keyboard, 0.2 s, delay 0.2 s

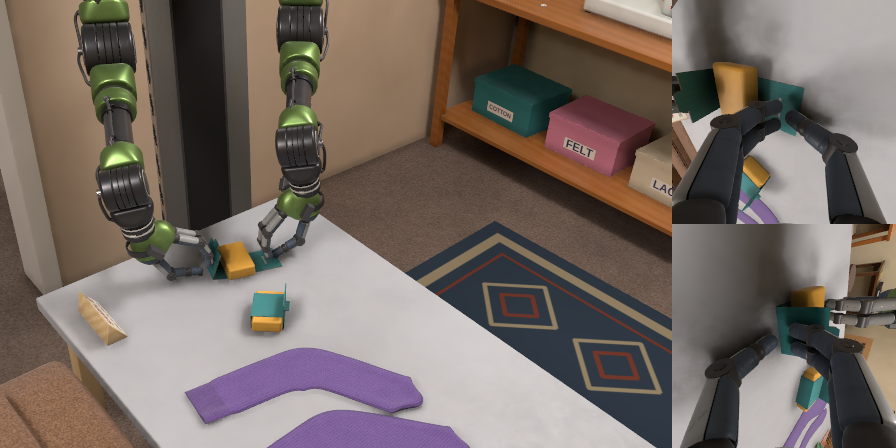R -227 955 1226, 70 65 29, 60 -76 25, 13, tips 0 -16 146, 12 14 146, -12 14 146. L -90 960 1284, -46 87 -19, 80 50 34, 3, tips 0 10 145, 12 -10 147, -12 -10 147. Base. Camera 981, 2 57 82, 100 -4 0

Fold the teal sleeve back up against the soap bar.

R> d3 r5 w1 L> z10 thumb 0 1 0
